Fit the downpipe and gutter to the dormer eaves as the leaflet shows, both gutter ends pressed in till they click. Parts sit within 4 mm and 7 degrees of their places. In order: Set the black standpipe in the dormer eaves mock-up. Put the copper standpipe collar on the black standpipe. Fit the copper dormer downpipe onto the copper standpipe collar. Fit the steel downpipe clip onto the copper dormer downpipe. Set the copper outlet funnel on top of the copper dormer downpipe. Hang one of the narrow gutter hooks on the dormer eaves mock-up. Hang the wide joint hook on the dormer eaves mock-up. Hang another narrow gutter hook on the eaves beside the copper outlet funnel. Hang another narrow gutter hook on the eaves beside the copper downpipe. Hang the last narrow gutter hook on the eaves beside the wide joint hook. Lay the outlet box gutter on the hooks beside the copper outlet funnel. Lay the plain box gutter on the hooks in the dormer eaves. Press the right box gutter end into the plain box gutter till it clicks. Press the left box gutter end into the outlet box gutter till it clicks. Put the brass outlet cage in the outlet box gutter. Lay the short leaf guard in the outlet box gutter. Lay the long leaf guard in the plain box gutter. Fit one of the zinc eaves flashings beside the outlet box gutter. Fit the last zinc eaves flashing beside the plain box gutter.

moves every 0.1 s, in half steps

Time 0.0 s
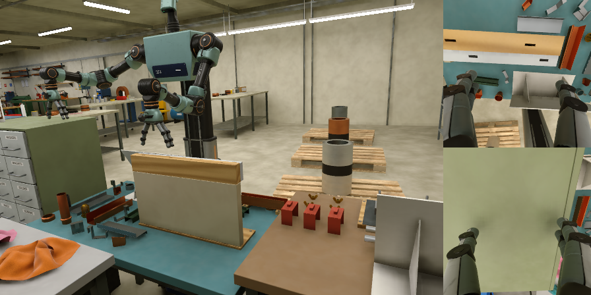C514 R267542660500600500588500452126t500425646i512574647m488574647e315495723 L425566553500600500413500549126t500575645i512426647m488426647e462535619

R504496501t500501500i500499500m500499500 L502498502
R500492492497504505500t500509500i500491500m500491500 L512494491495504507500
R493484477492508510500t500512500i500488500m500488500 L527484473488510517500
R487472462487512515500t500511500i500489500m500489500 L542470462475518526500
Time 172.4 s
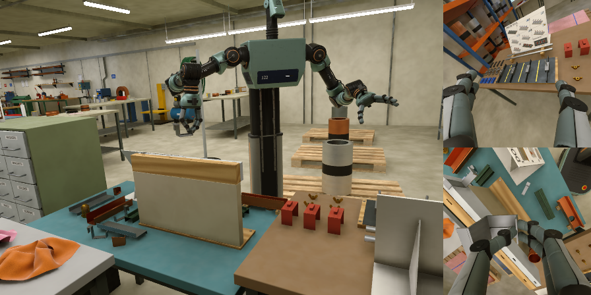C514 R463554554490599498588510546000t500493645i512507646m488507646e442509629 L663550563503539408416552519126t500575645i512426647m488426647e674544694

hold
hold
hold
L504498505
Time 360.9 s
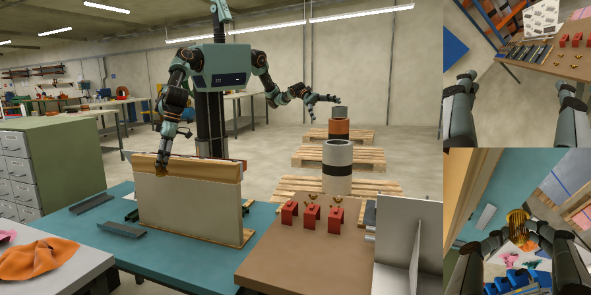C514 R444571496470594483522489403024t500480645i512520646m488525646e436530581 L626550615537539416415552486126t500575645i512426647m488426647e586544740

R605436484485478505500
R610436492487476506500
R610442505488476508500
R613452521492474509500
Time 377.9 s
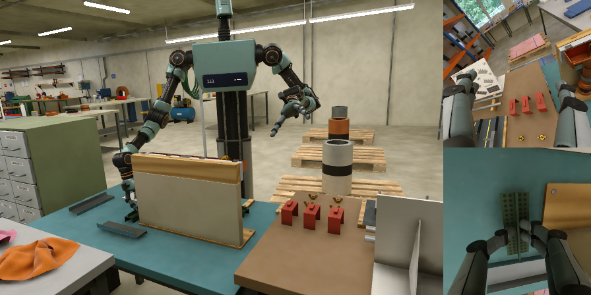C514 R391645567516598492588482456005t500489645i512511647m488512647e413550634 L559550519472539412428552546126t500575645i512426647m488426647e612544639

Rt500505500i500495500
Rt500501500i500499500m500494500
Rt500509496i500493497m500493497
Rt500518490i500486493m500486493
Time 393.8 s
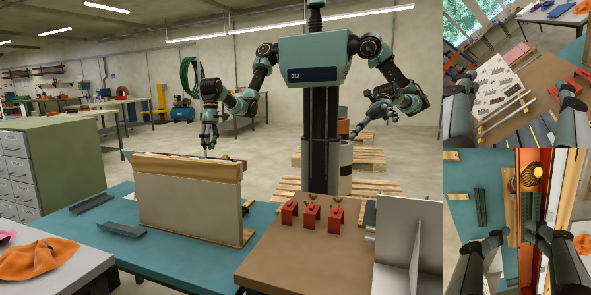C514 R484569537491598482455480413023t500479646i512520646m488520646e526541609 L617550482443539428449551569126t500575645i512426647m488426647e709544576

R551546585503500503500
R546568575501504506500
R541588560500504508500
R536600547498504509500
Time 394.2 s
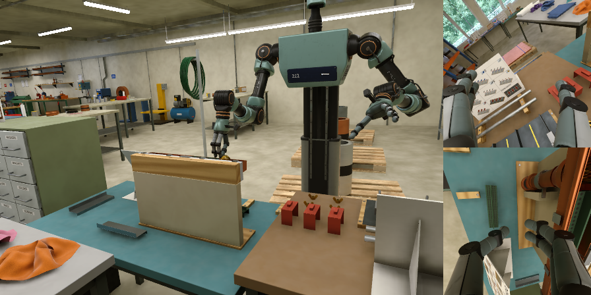C514 R494584551486597482454478414025t500478646i512520646m488520646e537553626 L617549482443539428449552569126t500575645i512426647m488426647e709544576

R525610535
R514612525500500502500
R508618525501500498500
R502616528501504494500
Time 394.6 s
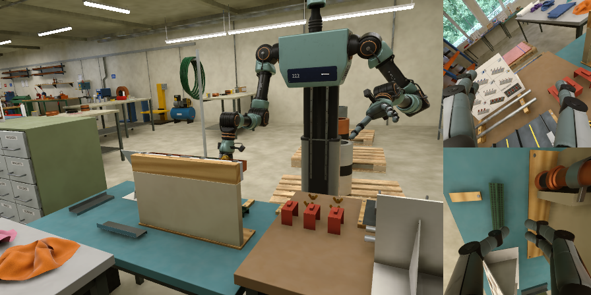C514 R496609557486597483454478414025t500478646i512521646m488520646e544557635 L617550482443539428449551569126t500575645i512426647m488426647e709544575

R498608535502508491500
R499600539503510493500
R499584539501510494500
R500560533499508496500
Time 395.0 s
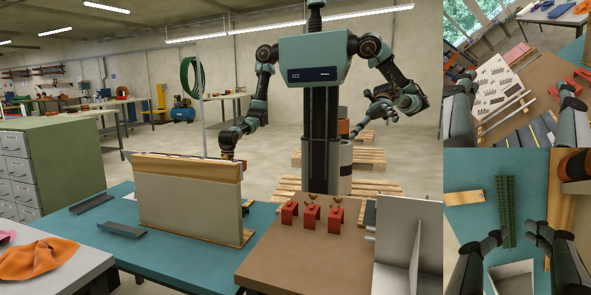C514 R496628564490598485447482417025t500478646i512521646m488520646e543557639 L617550482443539428449551569126t500575645i512426647m488426647e709544575

R499538523500506498500
R499524515
R500510508500502498500
hold
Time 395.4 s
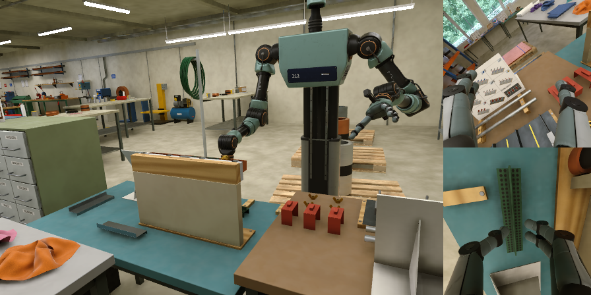C514 R496633567491598485445483419025t500478646i512521646m488520646e543558641 L617550482443539428449551569126t500575645i512426647m488426647e709544576

R500498502500500500500
hold
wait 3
R502516501t500501500
R506534501t500507498i500495499m500495499
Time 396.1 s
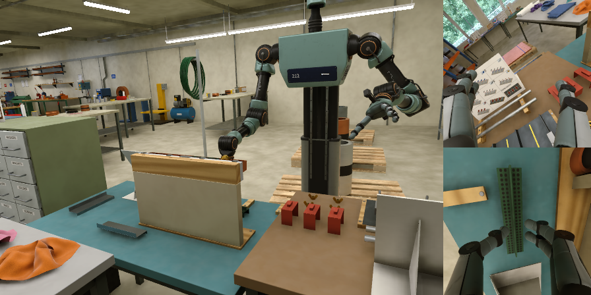C514 R496635567491598485445483418024t500479646i512520646m488520646e543558641 L617549482443539428449552569126t500575645i512426647m488426647e709544576

R506542501t500504500i500497500m500497500
R502538501500500502500t500506498i500495499m500495499
R500532502t500514495i500489497m500489497
R502524501t500502500i500498500m500498500
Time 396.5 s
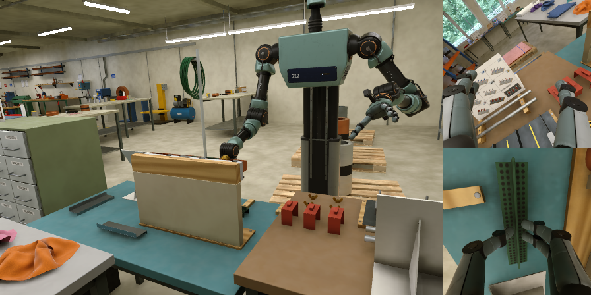C514 R497643567490599486445483418006t500489642i512513645m488513645e543557638 L617550482443539428449551569126t500575645i512426647m488426647e709544576

R500512502t500507497i500494498m500494498
Rt500492503i500504502m500504502
hold
R500498502t500498503i500500502m500500502
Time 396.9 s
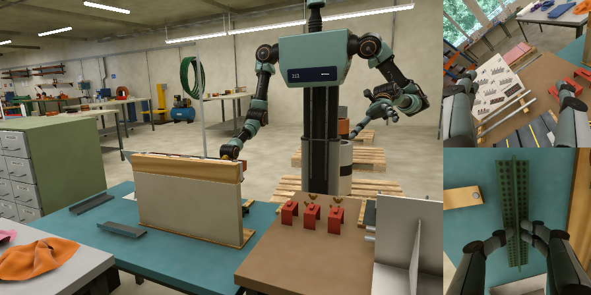C514 R497644567490598486445483418010t500486644i512514646m488514646e543557637 L617549482443539428449551569126t500575645i512426647m488426647e709544576

Ri500497501m500497501
Ri500495500m500495500
Rt500505500i500495500m500495500
Rt500505500i500495500m500495500
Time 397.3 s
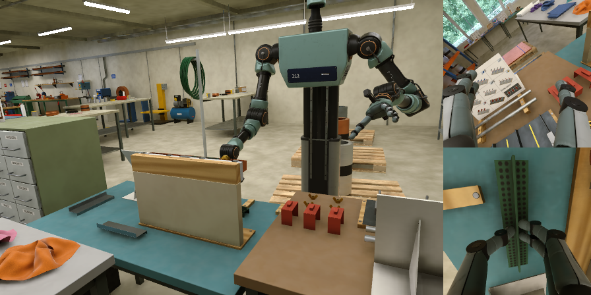C514 R497644567490598486445483418005t500488645i512510647m488510647e543557637 L617550482443539428449551569126t500575645i512426647m488426647e709544576

Rt500505500i500495500m500495500
Rt500501500i500499500m500499500
Rt500509495i500493496m500493496
Rt500518490i500486493m500486493
Rt500524486i500481490m500481490
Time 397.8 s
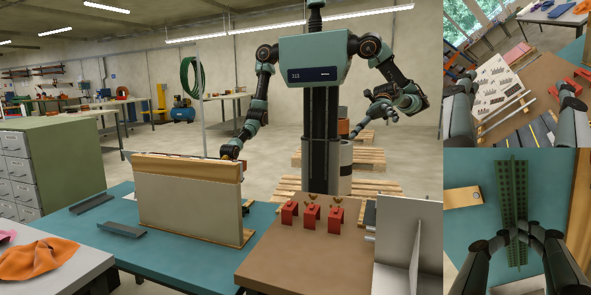C514 R497644567490598486445483418000t500491645i512508647m488508647e543557637 L617550482443539428449552569126t500575645i512426647m488426647e709544576

hold
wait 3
R500494500
R500476500
R500458502
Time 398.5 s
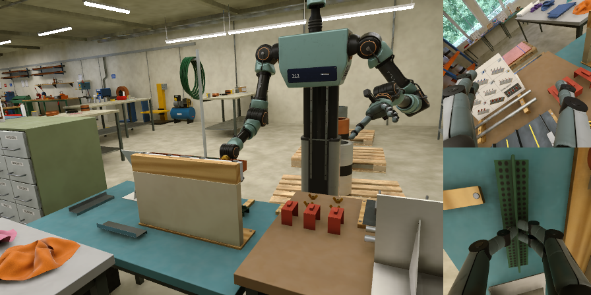C514 R497643566490598486445483418000t500492644i512507646m488507646e543557638 L617550482443539428449551569126t500575645i512426647m488426647e709544576

R501456504
R501466504
R500480500
hold
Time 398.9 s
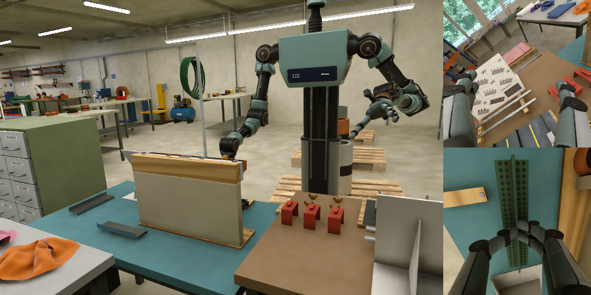C514 R497635567490598486445482418000t500492644i512507646m488507646e544558640 L617549482443539428449552569126t500575645i512426647m488426647e709544576

hold
R500498502
R499494502
R491478496
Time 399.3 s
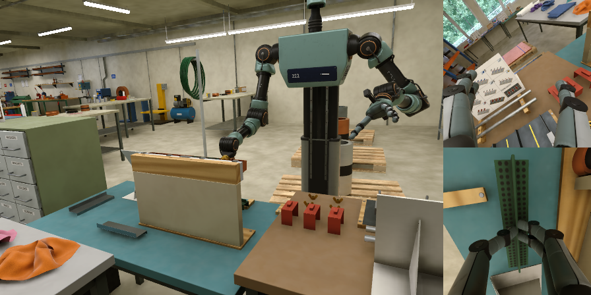C514 R497635566490598486445483418000t500492644i512507646m488507646e544558640 L617550482443539428449551569126t500575645i512426647m488426647e709544575

R481458488502498500500
R470430478502496501500
R462408476502496501500
R460392477502494501500
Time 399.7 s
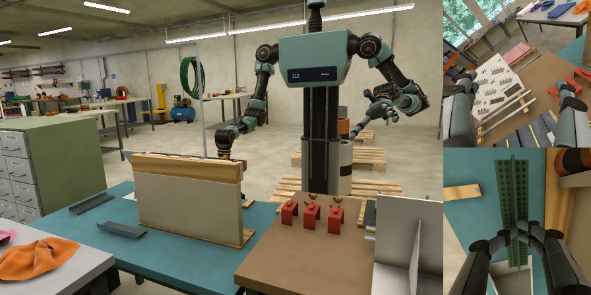C514 R492625563490599487446483417000t500492644i512507646m488507646e539556638 L617550482443539428449552569126t500575645i512426647m488426647e709544576

R461382482502494501500
R467378489501492504500
R470376497501492504500
R474376502501492504500
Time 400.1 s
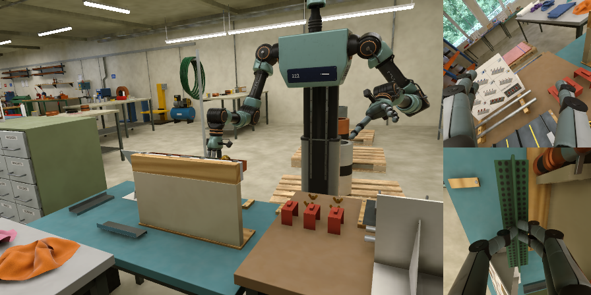C514 R484598560488598487452483414000t500492644i512507646m488507646e531553635 L617550482443539428449552569126t500575645i512426647m488426647e709544576

R473380506499492506500
R464380502499490506500
R450386497501488506500
R429398488501490504500
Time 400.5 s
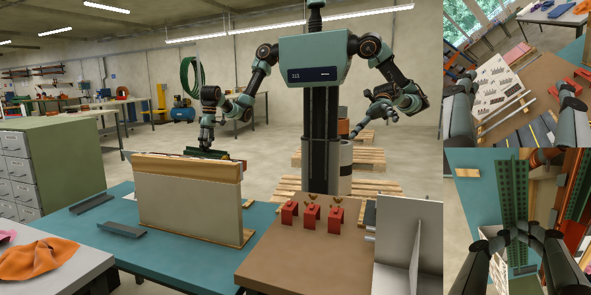C514 R478576560485598486457481412000t500492644i512507646m488507646e520547632 L617549482443539428449552569126t500575645i512426647m488426647e709544576

R415418481502496501500
R404440477501500498500
R402460476501504494500
R407480481498506492500
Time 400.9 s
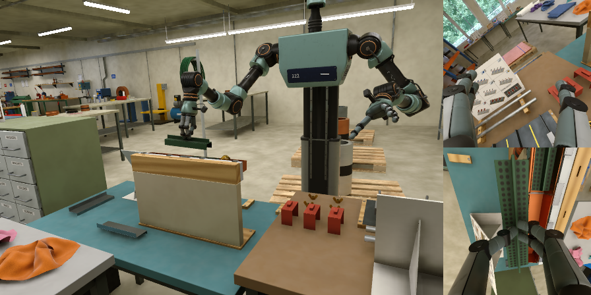C514 R457560555487598487459483410000t500492644i512507646m488507646e508534622 L617550482443539428449551569126t500575645i512426647m488426647e709544576

R414494483496508493500
R431512485496508493500
R447524486497508495500
R468530485
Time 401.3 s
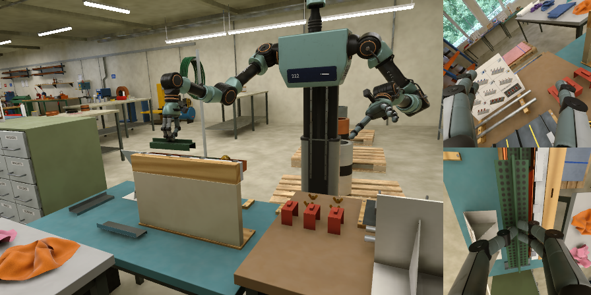C514 R442562551492599486453484413000t500492644i512507646m488507646e501522614 L617549482443539428449552569126t500575645i512426647m488426647e709544576

R485526487498502500500
R496514493
hold
hold
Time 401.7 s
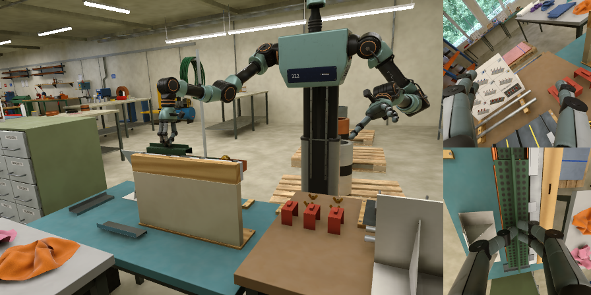C514 R439566549492599485452484414000t500492644i512507646m488507646e501520612 L617550482443539428449552569126t500575645i512426647m488426647e709544576

hold
hold
hold
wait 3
R505498503
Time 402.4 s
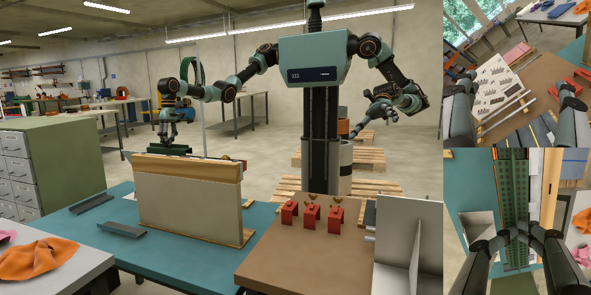C514 R439566549492599485452483414000t500492644i512507646m488507646e501520612 L617550482443539428449552569126t500575645i512426647m488426647e709544576

hold
hold
hold
R501500496
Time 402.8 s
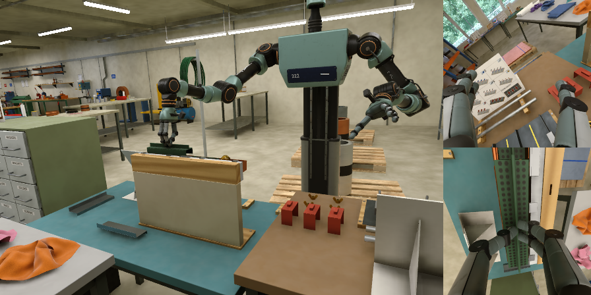C514 R440566549492599485452483414000t500492644i512507646m488507646e501520612 L617549482443539428449552569126t500575645i512426647m488426647e709544576

R500506492
R500508492500500502500
R500510498
R500508502
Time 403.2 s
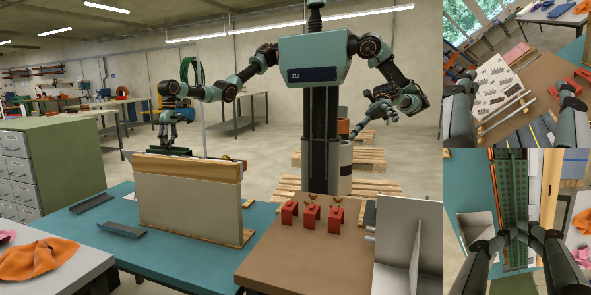C514 R439568547491599486452483414000t500492644i512507646m488507646e502519610 L617550482443539428449552569126t500575645i512426647m488426647e709544576

R501508504
R502504501
hold
R502498501
hold
R503500503
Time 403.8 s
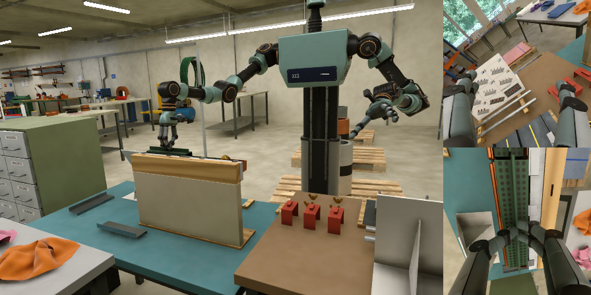C514 R439569547491599486452483414000t500492644i512507646m488507646e502520611 L617550482443539428449552569126t500575645i512426647m488426647e709544576

R501516504
R501532504498500500500
R503536505
R503526503
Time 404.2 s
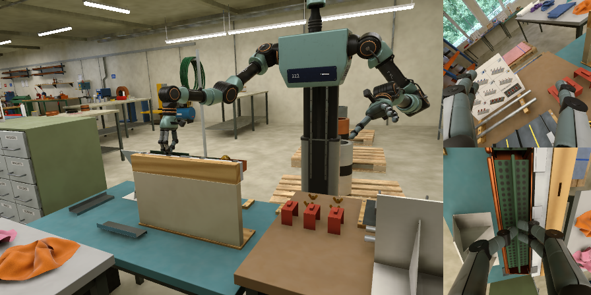C514 R439575548491598485452483414000t500492644i512507646m488507646e503521611 L617550482443539428449552569126t500575645i512426647m488426647e709544576

hold
R502502501
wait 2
Rt500511495i500490496m500490496
Rt500499500i500499500m500499500
Rt500498500i500501500m500501500
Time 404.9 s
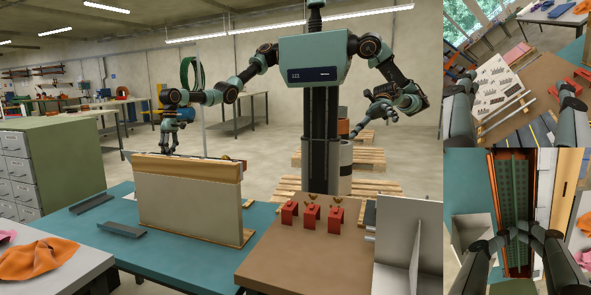C514 R439577548491598485453482414000t500491645i512508647m488508647e503521611 L617550482443539428449552569126t500575645i512426647m488426647e709544576

Rt500498500i500503500m500503500
Rt500497500i500504500m500504500
Rt500495500i500506500m500506500
Rt500495500
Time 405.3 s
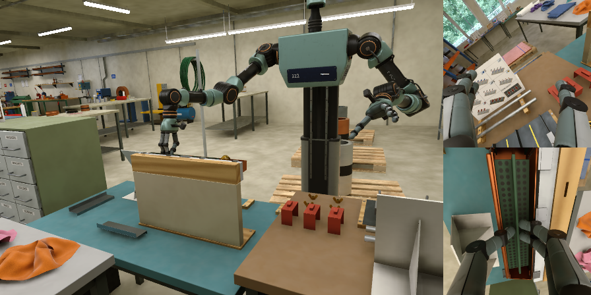C514 R439577548491598485453483414007t500487645i512511646m488511646e503521611 L617549482443539428449552569126t500575645i512426647m488426647e709544576

Ri500506500m500506500
Rt500497501
Rt500497501i500505501m500505501
R500486502t500496501
R503464503i500505502m500505502
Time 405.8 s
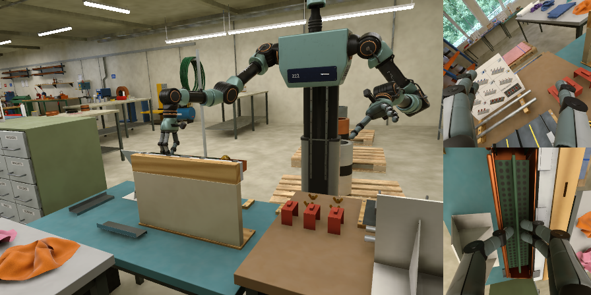C514 R439576548491598485453482414013t500485645i512515646m488515646e503521611 L617549482443539428449552569126t500575645i512426647m488426647e709544576

R503452505t500498501i500503501m500503501
R504458507t500500501i500499500m500499500
R503472505t500501500
hold
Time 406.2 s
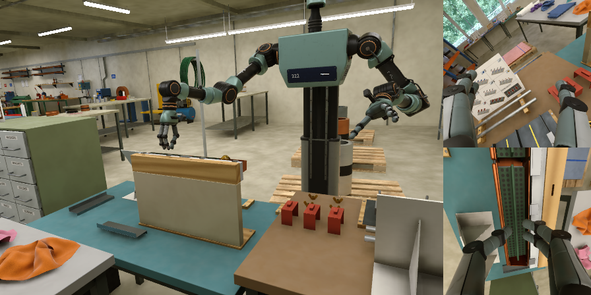C514 R440568549491598485453482414016t500483646i512517647m488517647e502521612 L617549482443539428449552569126t500575645i512426647m488426647e709544576

Ri500498500m500498500
R500498502i500499500m500499500
hold
hold
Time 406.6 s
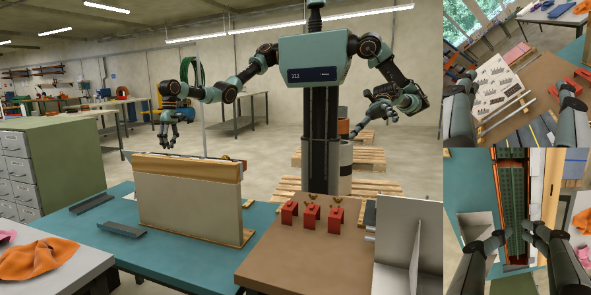C514 R440568548491598485453483414014t500484645i512515647m488515647e502521612 L617550482443539428449552569126t500575645i512426647m488426647e709544576

hold
R507486494495506503500t500496500i500504500m500504500
R512476483487512505500
R514472480484514504500t500496500
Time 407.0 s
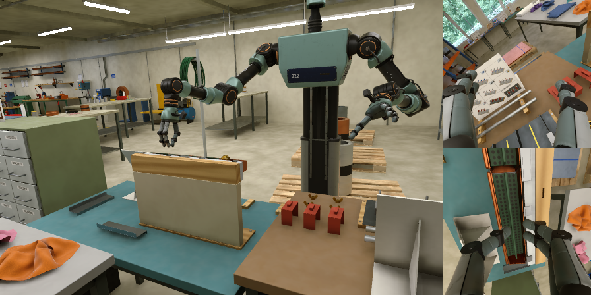C514 R441565546488597480448477418020t500480645i512518647m488518647e503523613 L617549482443539428449552569126t500575645i512426647m488426647e709544576

R513478485488512503500
R508486492492506502500
hold
hold
hold
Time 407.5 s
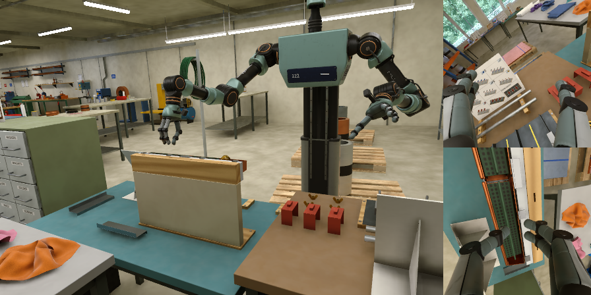C514 R442563544486596476445472421022t500479646i512519647m488519647e503525615 L617550482443539428449552569126t500575645i512426647m488426647e709544576

hold
hold
B500494500
B501483501
B502469501
